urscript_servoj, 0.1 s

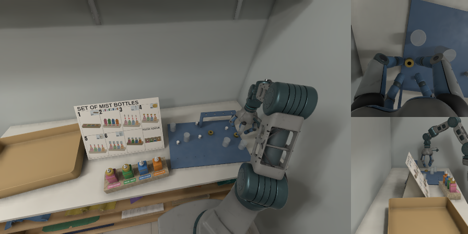R joints 60 -32 26 100 0 55 -79, 496 -328 77, -1 1 -100, 63 78 0, 46, tips 0 -32 157, 32 0 157, 0 33 158, -32 0 158. Torso joints 543. Base. Camera 21 148 719, 71 -13 -70, -18 -98 0
servoj([1.0405, -0.5572, 0.4470, 1.7436, -0.0016, 0.9619, -1.3718])
rq_move(182)
set_thumb([0.000, -0.032, 0.157])
set_index([0.032, 0.000, 0.157])
set_middle([0.000, 0.033, 0.158])
set_ring([-0.032, 0.000, 0.158])
set_torso([0.543])
set_base([0.000, 0.000, 0.0000])

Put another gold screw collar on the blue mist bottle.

servoj([1.0388, -0.5589, 0.4567, 1.7494, 0.0033, 0.9410, -1.3717])
set_thumb([0.000, -0.033, 0.157])
set_ring([-0.033, 0.000, 0.158])
set_base([0.000, 0.000, -0.0002])
